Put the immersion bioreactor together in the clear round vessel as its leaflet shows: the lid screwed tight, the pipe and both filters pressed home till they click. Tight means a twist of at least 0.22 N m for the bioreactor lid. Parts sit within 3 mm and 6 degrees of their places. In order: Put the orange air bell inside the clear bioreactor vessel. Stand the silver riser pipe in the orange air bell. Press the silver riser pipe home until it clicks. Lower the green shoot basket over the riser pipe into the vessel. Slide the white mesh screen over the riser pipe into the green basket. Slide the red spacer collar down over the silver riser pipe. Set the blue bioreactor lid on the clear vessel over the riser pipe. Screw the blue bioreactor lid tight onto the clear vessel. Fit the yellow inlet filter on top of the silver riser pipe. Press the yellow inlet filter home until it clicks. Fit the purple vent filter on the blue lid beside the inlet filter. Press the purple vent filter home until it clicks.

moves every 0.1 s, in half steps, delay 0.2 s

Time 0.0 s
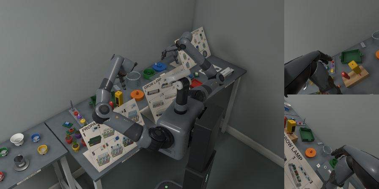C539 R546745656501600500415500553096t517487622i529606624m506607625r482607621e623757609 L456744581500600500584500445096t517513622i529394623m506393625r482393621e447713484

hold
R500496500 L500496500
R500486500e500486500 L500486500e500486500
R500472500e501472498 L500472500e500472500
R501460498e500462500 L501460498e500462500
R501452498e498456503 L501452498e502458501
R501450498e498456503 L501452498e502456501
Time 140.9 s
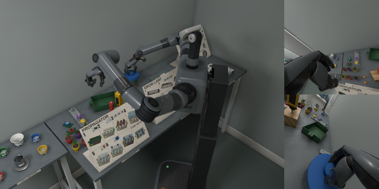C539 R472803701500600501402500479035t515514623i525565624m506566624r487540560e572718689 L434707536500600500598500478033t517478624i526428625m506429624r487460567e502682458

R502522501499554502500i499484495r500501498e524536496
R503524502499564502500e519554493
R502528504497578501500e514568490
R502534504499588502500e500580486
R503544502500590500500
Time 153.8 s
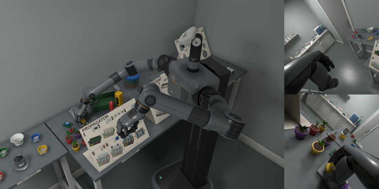C539 R387825584500600500437500422030t517521624i525568625m506567625r487540566e479745632 L481707448500600500589500546033t517478624i526428625m506429624r487460567e584682432

R500492500t502515497m500493498r500500497
R500484500
R500468500m500494498r500500497
R500452500
R500438500r500500497e499464525
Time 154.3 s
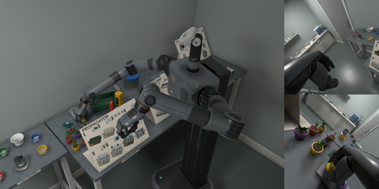C539 R387823584500600500437500422028t516522624i525567625m506567625r487540561e479744632 L481707448500600500589500546033t517478624i526428625m506429624r487460567e584682432

R502424499
R502410499t502516496i499491497r500501498
R502406499499504498500
R504426499499518498500t502518496i499490497m500493497
R505452496500530500500t502519495i499489497m500492497r500501499
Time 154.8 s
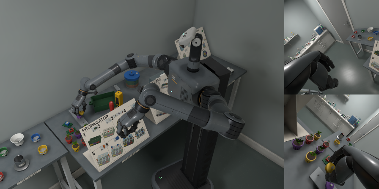C539 R388802584500600500437500423028t516522624i525567625m506567625r487541558e480735640 L481707448500600500589500546033t517478624i526428625m506429624r487460567e584682432

R509468495500536500500t502520495
R511470495498538501500r500501499
R513470494498538501500r500501499
R515470494500538500500
R519472492500540500500
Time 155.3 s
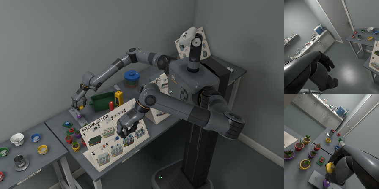C539 R390790583500600500417500445028t516523623i525567625m506567624r487542557e483727646 L481707448500600500589500546033t517478624i526428625m506429624r487460567e584682432

R521474492500538500500
R522476489500538500500
R524478489498538501500
R526480488498538499500
R526480488499538498500e494500493
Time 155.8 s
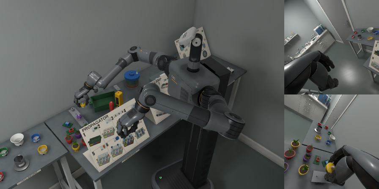C539 R395783580500600500402500478028t516523623i525567625m506567624r486543556e485726649 L481707448500600500589500546033t517478624i526428625m506429624r487460567e584682432

R526482488500538500500e491502490
R528484488500538500500e490508488
R528484488499536498500
R528484488499536498500
R527484486500538500500
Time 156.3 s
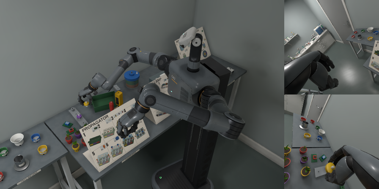C539 R403778577500600500401500515028t516523623i525567625m506567624r486543556e483727647 L481707448500600500589500546033t517478624i526428625m506429624r487460567e584682432

R528484488502538499500
R528484488501538498500
R528486488499536498500
R527484486500536500500
R530482487502536499500e483512470
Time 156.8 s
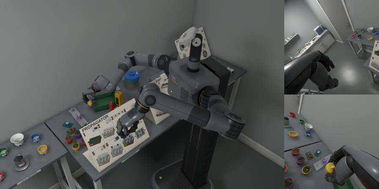C539 R410773574500600500413500549028t516523623i525567625m506567624r486543556e479732641 L481707448500600500589500546033t517478624i526428625m506429624r487460567e584682432

R533480484502530499500e482496476
R537478483500522500500e485484484
R524486489499512498500e491488492
hold
hold
